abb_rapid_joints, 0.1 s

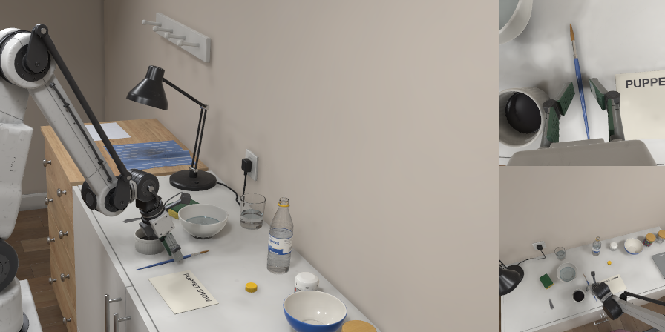R joints -20 17 151 -6 66 14, 538 162 26, 42 6 -91, 13 -99 0, 28. Torso joints 258. Camera -18 -1390 925, 41 84 -36, 91 -42 6
MoveAbsJ [-20.1,16.6,150.8,-5.5,65.5,13.6], vmax, fine, tool0;
g_MoveTo 28.1;
Set_torso [258.0];

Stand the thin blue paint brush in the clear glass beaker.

MoveAbsJ [-20.0,17.7,151.2,-5.5,65.5,13.5], vmax, fine, tool0;
